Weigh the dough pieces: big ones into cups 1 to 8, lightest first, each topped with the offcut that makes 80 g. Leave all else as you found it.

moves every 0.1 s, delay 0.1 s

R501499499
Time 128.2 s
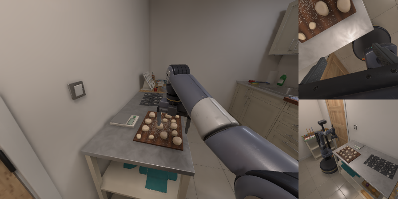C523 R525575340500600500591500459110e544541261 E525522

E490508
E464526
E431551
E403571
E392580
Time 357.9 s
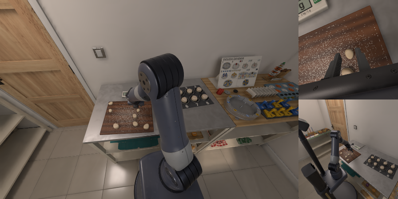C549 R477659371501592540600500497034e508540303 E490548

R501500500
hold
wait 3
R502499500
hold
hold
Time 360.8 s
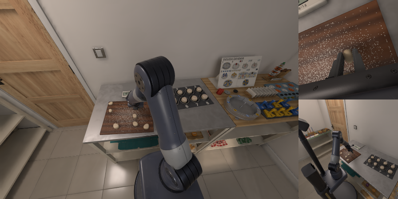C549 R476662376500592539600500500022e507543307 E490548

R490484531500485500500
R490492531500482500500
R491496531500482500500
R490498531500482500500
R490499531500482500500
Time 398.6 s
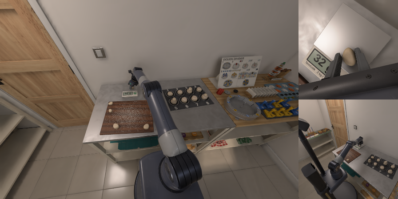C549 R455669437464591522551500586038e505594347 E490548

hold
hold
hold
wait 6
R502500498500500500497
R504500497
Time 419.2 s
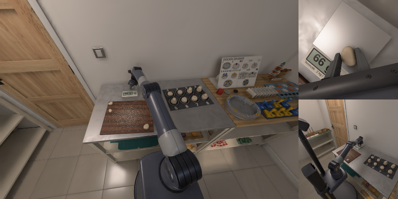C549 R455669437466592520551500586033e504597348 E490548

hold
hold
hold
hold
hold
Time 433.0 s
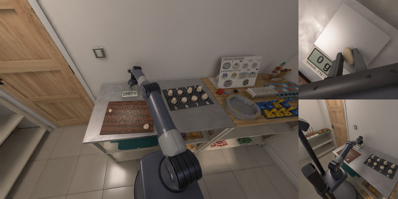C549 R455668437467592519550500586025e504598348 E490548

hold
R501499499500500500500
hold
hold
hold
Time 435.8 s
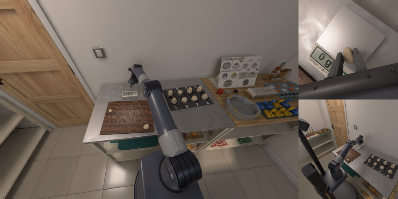C549 R458662436467592520551500586025e505593347 E490548

R549483486500510500500
R552492485500514500500
R552497485500517500500
R551498485500519500500
R550499486499519500500
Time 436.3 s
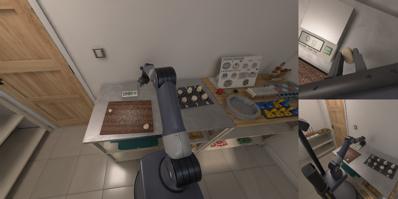C549 R485656429472592528571500571025e517569339 E490548

R550500486499519500500
R550500486500519499500
R550499486500519499500
R550499486500519500500
R551499485500519500500
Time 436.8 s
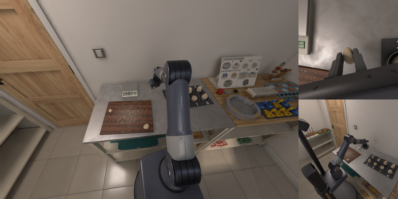C549 R512656422484592536591500541025e527557331 E490548

R550499485500519500500
R550499485500519499500
R550499485500519499500
R550499485500520500500
R551499485500520500500
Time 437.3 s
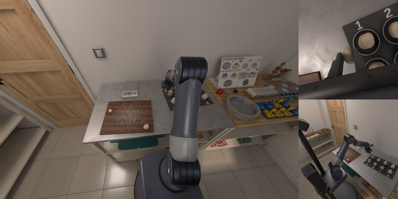C549 R540656415498592539600500506025e537551325 E490548

R551500485500519500500
R552500484500518499500
R552500484499517499500
R550503485500512500500
R547507485500507500500
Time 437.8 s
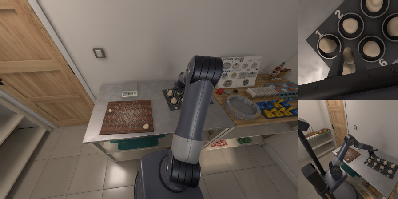C549 R568656407511592537596500472025e546549321 E490548

R535512488500504500500
R522514492
R511509496
hold
hold
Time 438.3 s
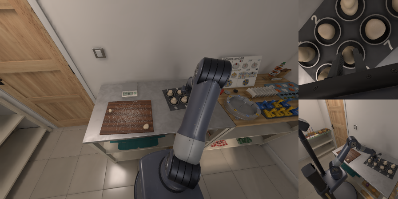C549 R582662403512592537594501467025e554551322 E490548

hold
hold
hold
R498500499
hold
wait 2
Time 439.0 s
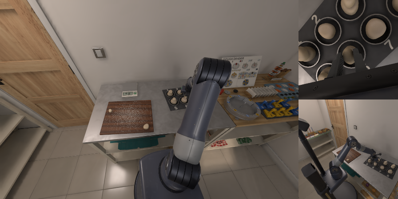C549 R581662403512592537594500467025e554551322 E490548

R500506499
R500513499
R499514499
R499510499
R500506499
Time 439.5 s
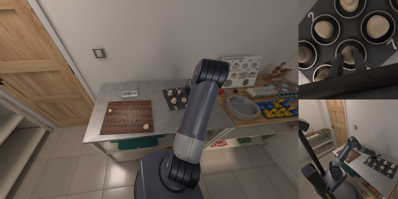C549 R581667403512592537594500467025e554553324 E490548

R500503500500500500512
hold
R500500499
hold
hold
hold
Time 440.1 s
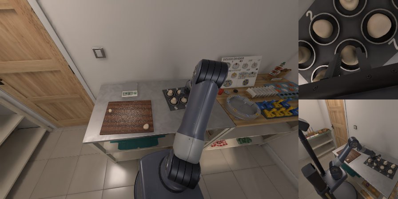C549 R581668403512592537594500467037e555554325 E490548

R495486498
R487474497500499500500
R471472494500498499500
R456479490500496500500
R448486489500494500500
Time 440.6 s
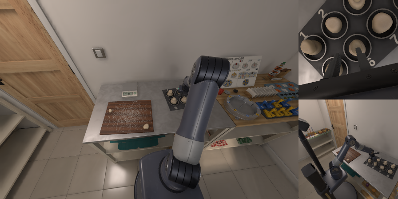C549 R572659401512592537595500469037e550549320 E490548

R446492489500492500500
R446497489500490500500
R445498489500489500500
R444499489500488501500
R445500489500488501500
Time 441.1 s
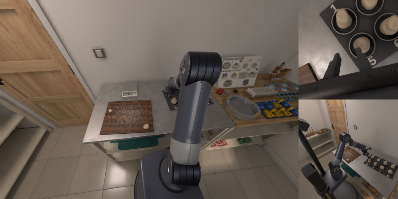C549 R542656395506592539599499486037e537542313 E490548

R444500488500489501500
R445499489500489500500
R445499489500488500500
R445500489500488501500
R446500489500489501500
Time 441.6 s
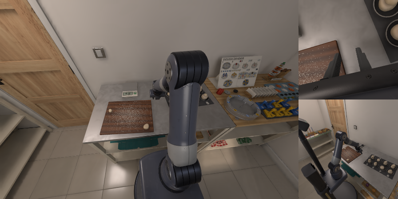C549 R512656389497592539600499509037e526540310 E490548

R445499488500489501500
R445499488500489500500
R445499489500489500500
R444500489499488501500
R446500488499488501500
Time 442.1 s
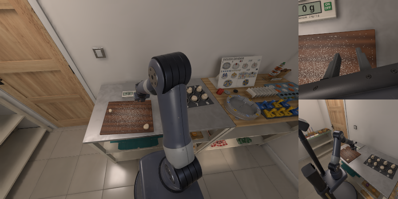C549 R481656383489592538596499529037e515541308 E490548

R446499488500489500500
R445499488500489500500
R445499488500488501500
R446499488500488501500
R446499489500489501500
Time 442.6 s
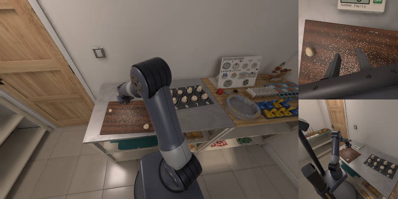C549 R451656376481592534587500549037e502545307 E490548

R447501489500491501500
R449502489500493501500
R454503490500495500500
R464506492500497500500
R477508494500498501500
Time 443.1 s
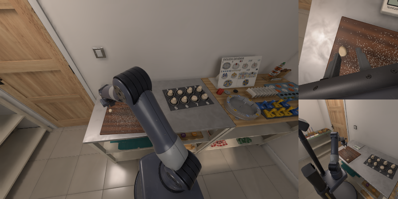C549 R422658370477592531579500561037e487554307 E490548

R489505497
hold
hold
R502499499
R501501499
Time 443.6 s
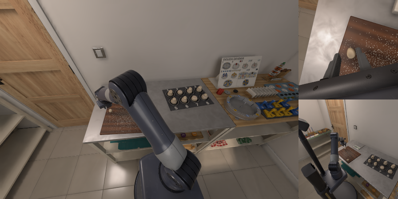C549 R418660369476592530579500562037e485555307 E490548

R501509500
R501518501500500500497
R501524501
R501524500501500500497
R501520499501500500497
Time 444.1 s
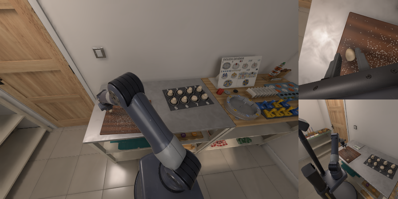C549 R418668370476592530579500562033e482559309 E490548

R501514499
R501507499500500500497
hold
R501499500500500500497
R501499500
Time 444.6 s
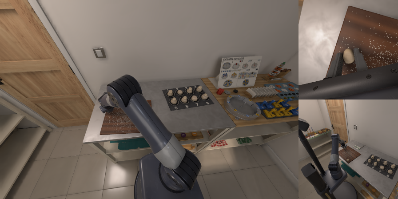C549 R418674369476592531579500562026e480562311 E490548

R501499499500500501497
R501499499
R501499500500500500497
R501499500
hold
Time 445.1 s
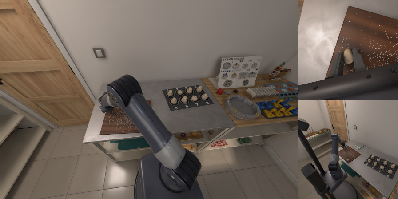C549 R418674370476592531579500562023e480562311 E490548

hold
hold
hold
R502499499
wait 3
R502486501
R503472504
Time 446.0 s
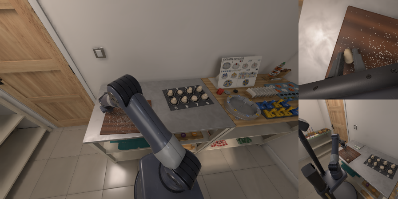C549 R419674369476592531579500562023e480562311 E490548

R509464513500499500500
R515464524500498500500
R520472534500495500500
R524483541500493500500
R526493544500492500500
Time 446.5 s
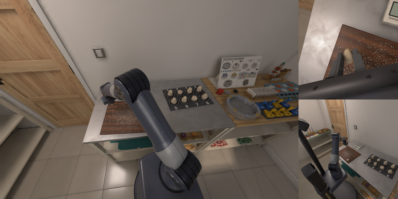C549 R424657380475592530576500565023e488556312 E490548

R526497545500491500500
R526499545500491500500
R526500544500491500500
R526499544500491500500
R527499545500491500500
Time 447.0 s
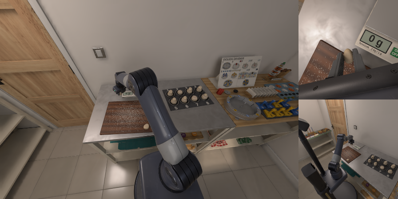C549 R437656404470592525565500576023e496564326 E490548

R527500545500491500500
R526502544501492500500
R524506541501494500500
R521510536
R515515526500499501500
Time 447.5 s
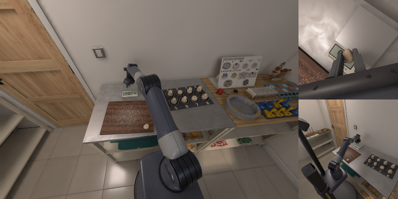C549 R451657429467592520552500586023e502582342 E490548

R510517515
R505511506501500500500
hold
hold
R500499499
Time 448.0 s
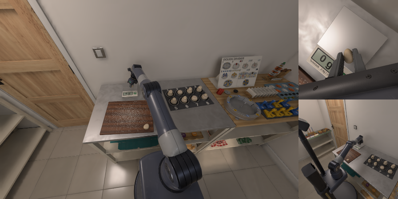C549 R455664437466592520551500586023e504595347 E490548

hold
R501502499
R501507499
R501510500
R501509500
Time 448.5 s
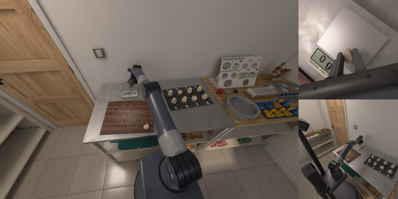C549 R455665437466592520551500586023e504596347 E490548

R501506499
R501503499
R500500499500500500512
hold
R501499499
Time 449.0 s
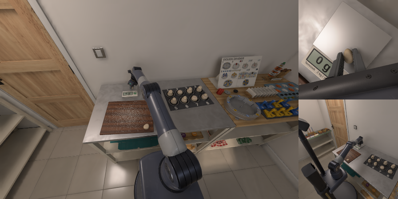C549 R455669437466592520551500586023e504598348 E490548

hold
hold
hold
hold
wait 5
R501500499500500500497
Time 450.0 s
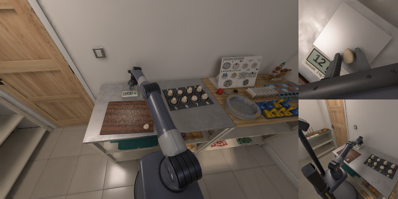C549 R455669437467592520551500586035e504598348 E490548

hold
R501500499500500500497
hold
R501499499500500500497
hold
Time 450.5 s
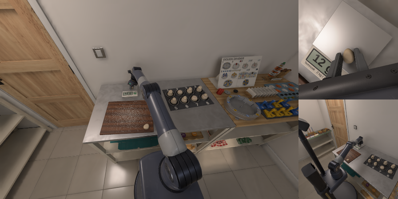C549 R455669437467592520551500586026e504598348 E490548

R501499499500500500497
hold
R501499499500500501497
hold
R501499499500500500497
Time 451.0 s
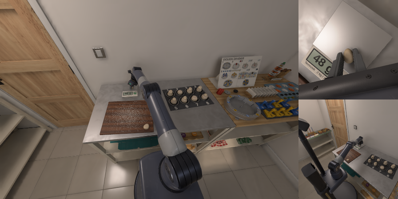C549 R455669437466592519551501586023e504598348 E490548

hold
R501497499
R503486499
R509474498
R523470494501501500500
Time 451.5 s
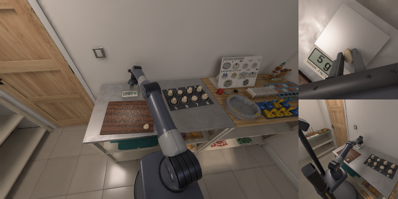C549 R456666437466592519551500586022e504597348 E490548

R538473491500503500500
R548481489500507500500
R553491489500511500500
R553497489500515500500
R552498490500517500500
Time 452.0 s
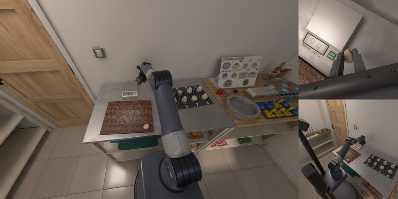C549 R479656433469592524562500578022e515575342 E490548

R552499490500518500500
R552499490500518500500
R552499489499518500500
R552499489499518499500
R553500489500518499500
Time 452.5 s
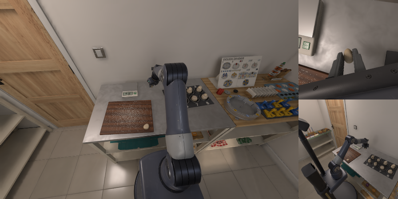C549 R507656428479592533585501553022e526562335 E490548

R553500489500518500500
R553499489500519500500
R553499489500519499500
R552499489500518499500
R553499488500518500500
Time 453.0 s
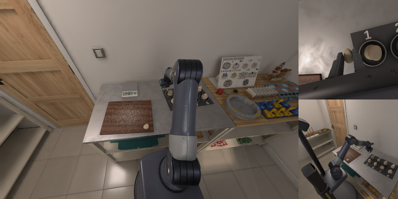C549 R536656422492592538598500521022e536555330 E490548

R553499488500518500500
R553499488500519500500
R553499488500519499500
R553499488500518499500
R553499488500518500500
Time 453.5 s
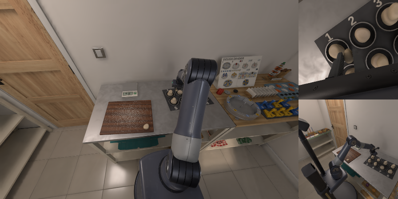C549 R565656417505592539599500486022e546553326 E490548

R553499488500518500500
R553500487500516499500
R551501488500514499500
R549504488500510500500
R545507489500505500500
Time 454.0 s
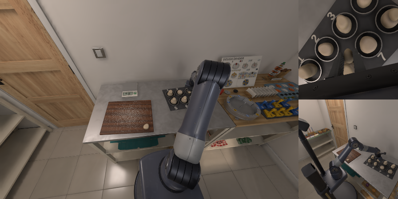C549 R593656411516592535590500457022e557555325 E490548

R533511492
R520514495
R509509498
hold
hold
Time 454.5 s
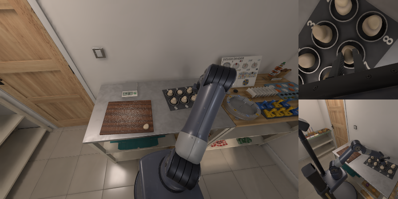C549 R607662408517592535589500455022e565559326 E490548

hold
hold
R499499499
R498499499
hold
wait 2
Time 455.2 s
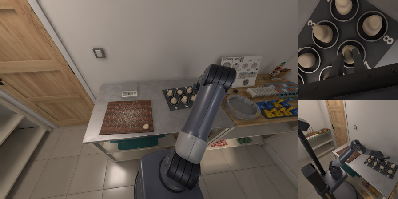C549 R606662408517592535589500455022e565559326 E490548

R500507499
R500514499
R500515499
R500511499
R500506499
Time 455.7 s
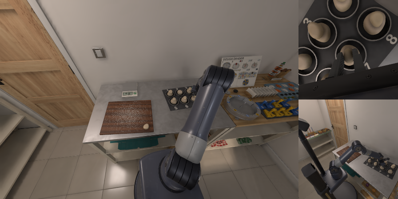C549 R606667408517592535589500455022e566561327 E490548

R500502499500500500512
hold
hold
hold
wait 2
R496487497
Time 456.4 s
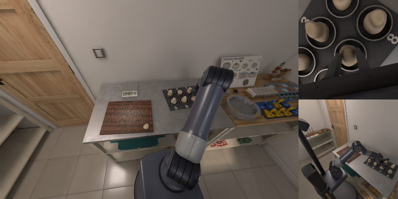C549 R606669408517592535589500455034e566562328 E490548

R490475493500500500512
R478472485500501500500
R466478477500502500500
R459484472500503500500
R457491471500504500500
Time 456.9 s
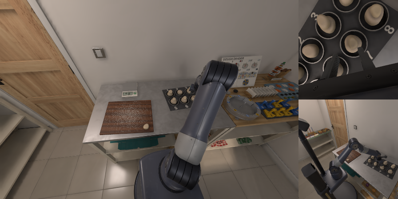C549 R597658402518592534589500454046e559552321 E490548

R456496470500504500500
R456498470500504500500
R456499470500504500500
R455499470500505500500
R456500470500505500500
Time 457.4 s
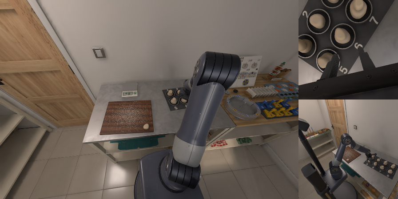C549 R573656386521592533585500447046e546541310 E490548

R456500470500505501500
R456500470500505501500
R456499471500504500500
R456500470499504500500
R457500470499505501500
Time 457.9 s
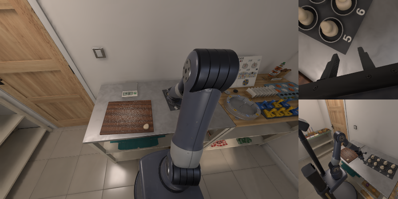C549 R549656369524592532580500440046e534535299 E490548

R457500471500505501500
R455500470500505501500
R456500470500505500500
R456500471500505500500
R456501471500504501500
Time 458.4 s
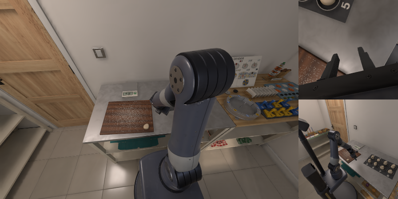C549 R525656353527592529574500433046e525532290 E490548

R456502470499504501500
R458503472499504501500
R461504475
R470507480500501501500
R479508486
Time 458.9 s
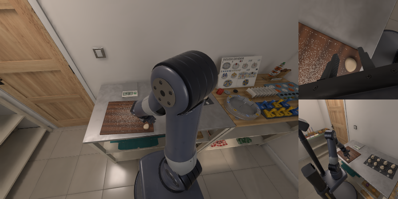C549 R502657337528592528570500429046e516532286 E490548

R489506493499501501500
hold
hold
hold
hold
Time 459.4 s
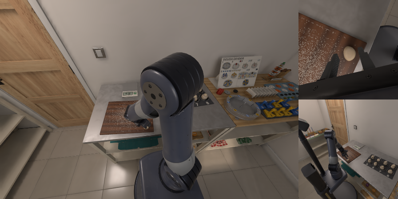C549 R497659333528592527569500428046e512533287 E490548

hold
R502500501
hold
hold
hold
R500509501
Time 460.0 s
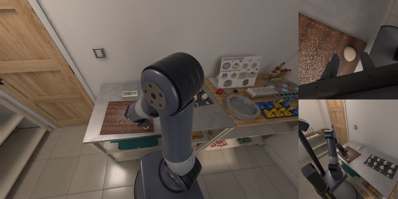C549 R497659334528592527569500428046e512533287 E490548

R499519502500500500497
R499525501
R500525500500500500497
R500520499
R500514499500500500497
